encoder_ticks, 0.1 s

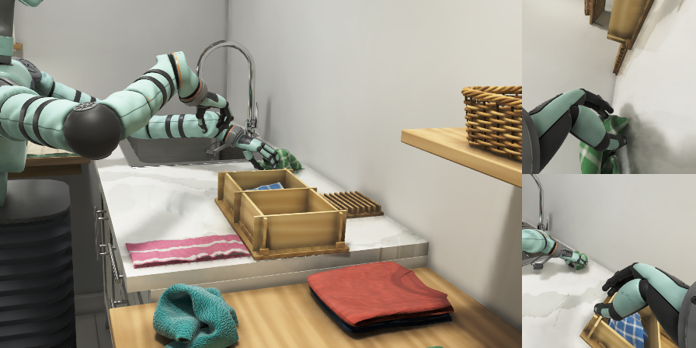R joints 61 79 -33 121 93 -68 80, 507 -189 189, 10 44 -89, 98 10 16, 24, tips 13 21 105, 18 57 106, 3 58 105. L joints 66 20 -36 56 63 -36 -27, 731 28 24, 59 -7 -80, -43 81 -40, 42, tips 13 -13 104, 18 -67 105, 3 -67 105. Torso joints 239. Base. Camera 167 -1450 443, 33 90 -27, 94 -34 3
2736,2947,1668,3430,3104,1279,2962,24,13,21,105,18,57,106,3,58,105,2800,2277,1644,2681,2768,1643,1737,42,13,-13,104,18,-67,105,3,-67,105,239,0,0,2048

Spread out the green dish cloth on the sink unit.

2736,2945,1668,3428,3104,1280,2961,24,13,21,105,18,58,106,3,58,105,2806,2269,1641,2655,2782,1658,1711,42,13,-12,104,18,-67,105,3,-67,105,239,0,0,2048
